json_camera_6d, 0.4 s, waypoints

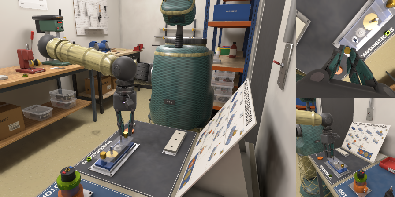R -84 117 769, -1 95 31, -100 0 -3, 18. Camera 429, 1 -95 -32
{"arm": {"position": [-0.084, 0.117, 0.769], "rotation": [0.028, 0.308, -0.951, -1.000, -0.003, -0.030], "gripper": 0.018}}

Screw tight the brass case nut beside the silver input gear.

{"arm": {"position": [-0.072, 0.121, 0.765], "rotation": [-0.718, 0.207, -0.664, -0.696, -0.232, 0.680], "gripper": 0.007}}
